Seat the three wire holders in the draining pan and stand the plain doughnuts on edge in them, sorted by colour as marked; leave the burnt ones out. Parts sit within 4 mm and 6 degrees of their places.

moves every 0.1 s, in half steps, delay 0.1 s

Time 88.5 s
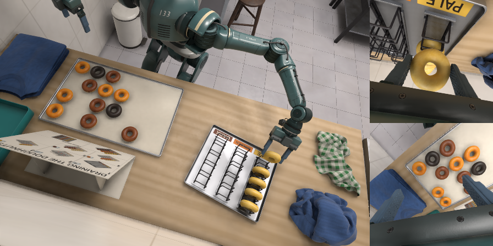C564 R406658431500600500579500438110e383616501 L611712314469574440589500454069e613665420

L496534492
L496546492
L498546496
L500542500
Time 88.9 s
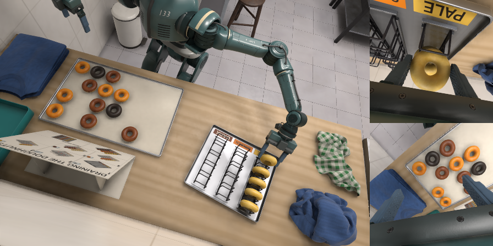C564 R406658431500600500579500438110e383616501 L611721312469574440589500454069e612667418

L500532500
L500524500500500500517
L500514500
hold
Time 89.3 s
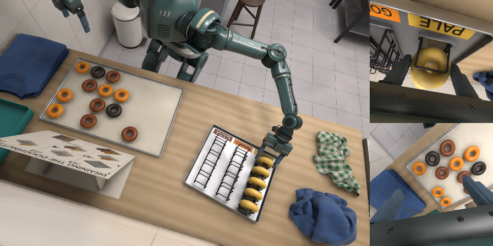C564 R406658431500600500579500438110e383616501 L611727313469574440589500454081e612670417

hold
hold
hold
L500486500
L500468500
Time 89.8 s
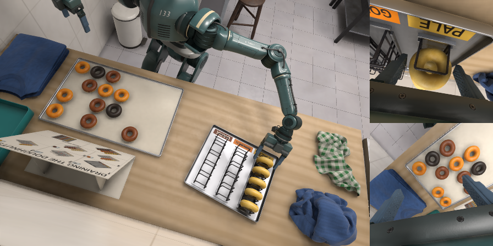C564 R406658431500600500579500438110e383616501 L611726313469574440589500454086e612669417

L502440501
L497416500
L484408497498506496500
L465412492496512492500
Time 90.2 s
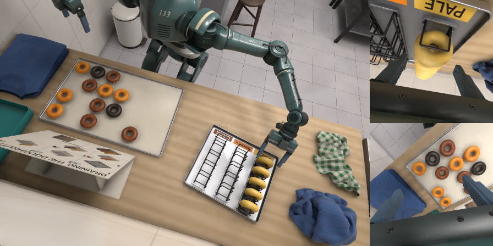C564 R406658431500600500579500438110e383616501 L610711312469574440589499454086e612663419

L430432481492524485500
L397456471485536477500
L379478467482542475500
L374492467482542475500
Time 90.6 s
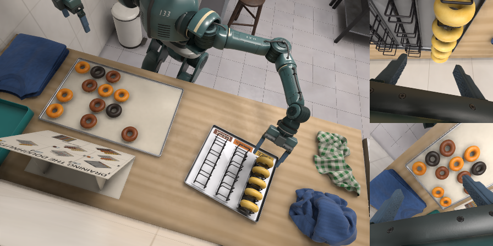C564 R406658431500600500579500438110e383616501 L593698308467573441576483437086e611660414

L372502469482542472500
L372508469482544472500
L371508473481546473500
L372508479478546474500
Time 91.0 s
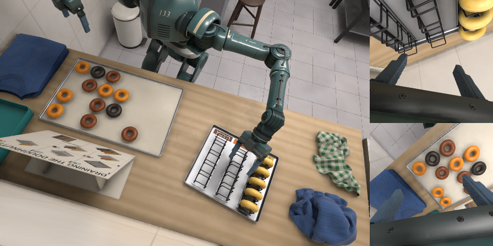C564 R406658431500600500579500438110e383616501 L564699300463573443545461420086e607659402

L372508484476546472500
L374508489478546471500
L372508494478548471500
L374508501476548472500
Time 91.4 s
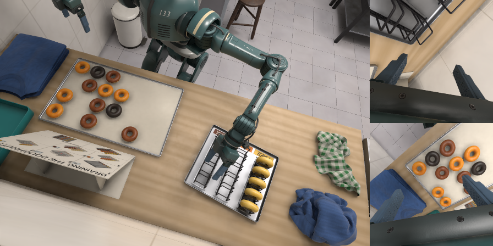C564 R406658431500600500579500438110e383616501 L536701297458572445505441419086e600660388

L375508510473550473500
L377508519472550471500
L378508531470550470500
L384508539470550470500
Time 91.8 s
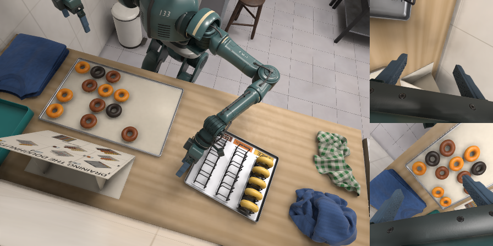C564 R406658431500600500579500438110e383616501 L508703300453571447462430439086e589662376

L390508551471552473500e454502459
L393510562471552473500e456496463
L399508577469550474500
L408508588469548474500
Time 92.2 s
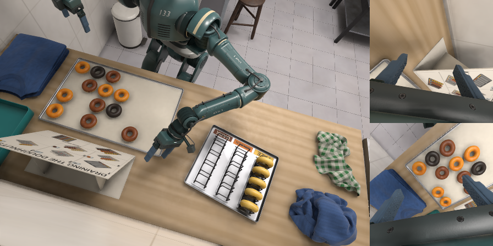C564 R406658431500600500579500438110e383616501 L483705312449570451429433478086e579662368

L419510599469548474500
L429510607471546476500
L438508612474544478500
L441508617473542480500
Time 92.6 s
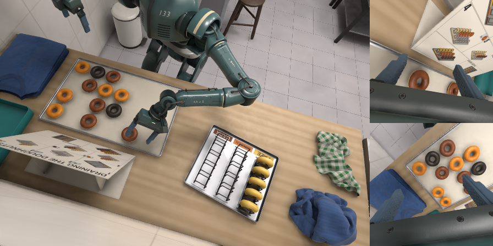C564 R406658431500600500579500438110e383616501 L464706337445570454417450525086e570664363

L444510620473542480500e434496473
L445510621473540480500e419494472
L445508618471540481500e407504474
L445510618471540481500e390502479
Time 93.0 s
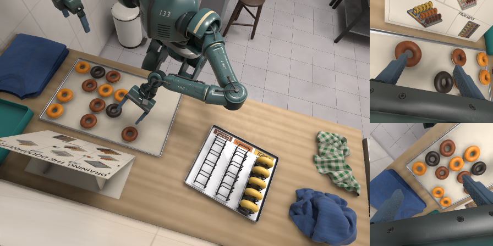C564 R406658431500600500579500438110e383616501 L453708361442569457422469555086e552664357

L447518620471542481500
L448524615473540483500
L457538595479532485500
L468548570483524489500
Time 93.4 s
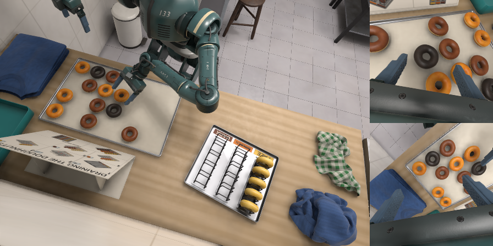C564 R406658431500600500579500438110e383616501 L441712386439568460441493580086e525666356

L484544538491514495500
L495534512
L500518500
L500506500
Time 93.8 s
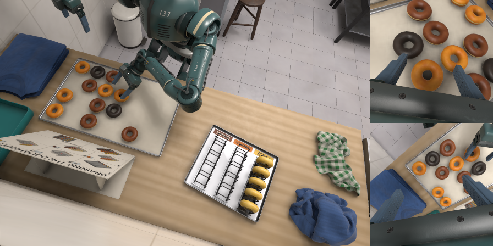C564 R406658431500600500579500438110e383616501 L438721393438568461448500585086e519670357

hold
hold
L502512501
L500524503500502500500
